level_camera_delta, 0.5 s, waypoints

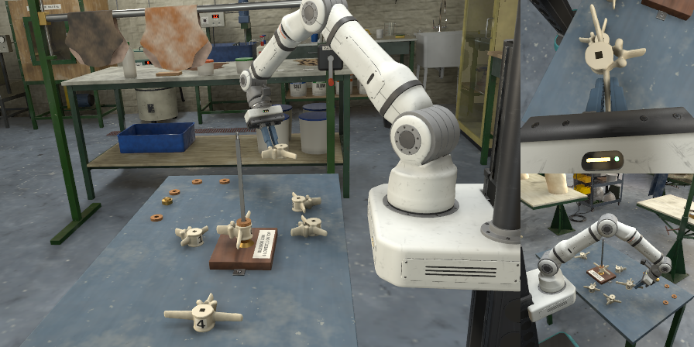R 17 399 1376, 23 82 -52, -92 1 -39, 9. Base. Camera 557, -2 33 94, 100 6 0

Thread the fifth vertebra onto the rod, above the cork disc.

R441405394499540500491 B500500500
